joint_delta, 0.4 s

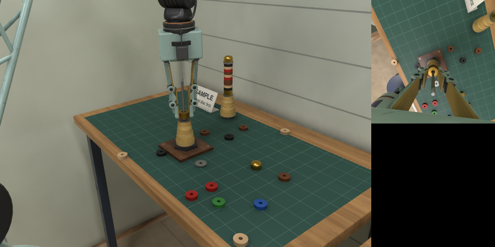R joints 65 26 112 0 42 -37, 314 -615 941, 0 -1 -100, -48 -88 0, 31. Torso joints 8. Camera -501 -74 1343, 75 -50 -42, -57 -82 -4

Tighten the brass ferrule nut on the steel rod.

R500502498499504875489
